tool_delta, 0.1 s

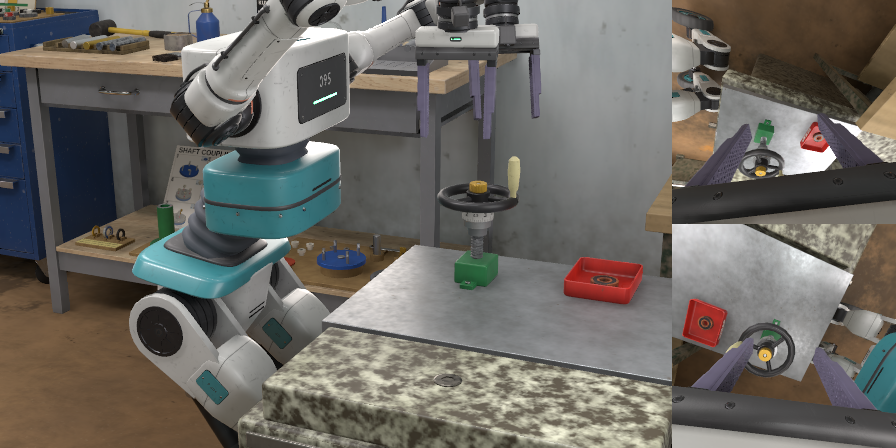R 190 367 1650, 0 100 0, -98 0 21, 91. L 318 397 1928, 2 94 -35, 100 0 5, 100. Base. Camera 648, -1 30 95, 100 2 0

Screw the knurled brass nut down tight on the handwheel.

R543527497500501500514 L500500500500500500500 B500500500
